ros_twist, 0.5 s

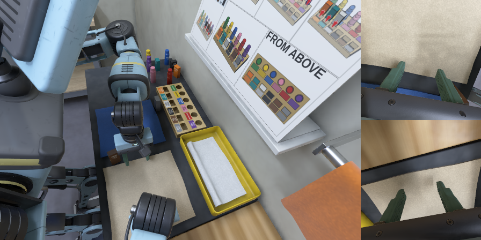R 368 -289 843, 1 15 -99, -100 1 -1, 60. L 364 -83 844, -1 -14 -99, -100 0 1, 59. Base. Camera 348 -407 1440, 29 58 -77, 93 -35 9

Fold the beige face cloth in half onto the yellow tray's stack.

right_twist: {linear: {x: 0.003, y: -0.001, z: -0.022}, angular: {x: -0.02, y: 0.00, z: 0.02}}
right_gripper: {position: 0.060}
left_twist: {linear: {x: 0.004, y: -0.002, z: -0.025}, angular: {x: 0.00, y: 0.00, z: 0.00}}
left_gripper: {position: 0.059}
cmd_vel: {linear: {x: 0.000, y: 0.000}, angular: {z: 0.000}}
